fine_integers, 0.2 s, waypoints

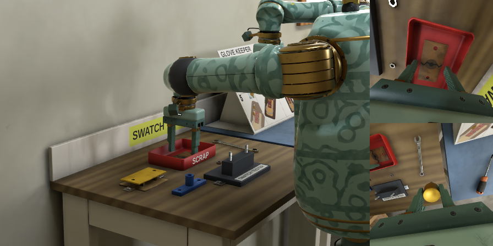R 406 -287 1061, 1 1 -100, 0 -100 -1, 37. L 538 -45 892, 0 1 -100, 100 1 0, 66. Base. Camera -387 1345 1387, 54 -81 -24, -83 -56 1
40588,-28714,106107,-31347,-4,-83,3718,53837,-4526,89190,-22094,-22311,-110,6606,0,0,0

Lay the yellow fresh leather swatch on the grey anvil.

40552,-28694,106222,-31352,-3,-88,3200,53695,-3248,92134,-22100,-22298,-117,6606,-5,3,1
